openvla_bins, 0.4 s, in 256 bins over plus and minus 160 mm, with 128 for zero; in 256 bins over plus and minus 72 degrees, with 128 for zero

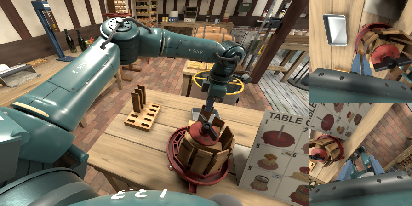R 347 104 129, 1 77 64, 56 52 -64, 52. L 214 17 483, 0 77 64, -32 61 -72, 7. Base. Head 29 40. Camera 531, 0 -76 -64

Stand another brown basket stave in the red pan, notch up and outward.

128 128 128 128 128 128 120 127 139 135 128 128 128 0 128 128 128 128 128
